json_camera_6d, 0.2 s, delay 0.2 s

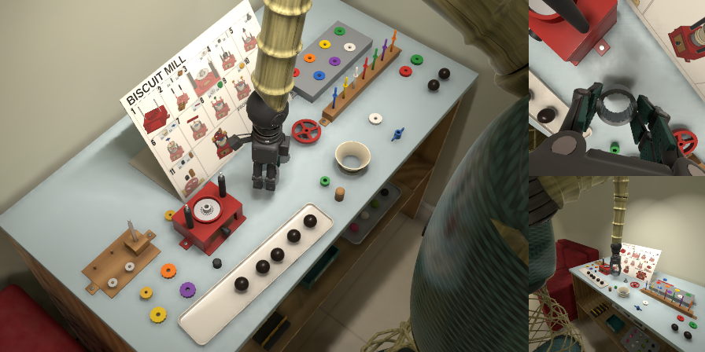R 6 -9 1452, 0 56 83, 17 -81 55, 57. Base. Camera 2062, 0 -56 -83
{"arm": {"position": [0.006, -0.009, 1.452], "rotation": [-0.985, -0.146, 0.096, 0.175, -0.814, 0.554], "gripper": 0.057}, "base": [0.000, 0.000, 0.000]}

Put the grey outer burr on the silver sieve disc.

{"arm": {"position": [-0.018, -0.031, 1.390], "rotation": [-0.996, -0.073, 0.047, 0.087, -0.823, 0.562], "gripper": 0.047}, "base": [0.000, 0.000, 0.000]}
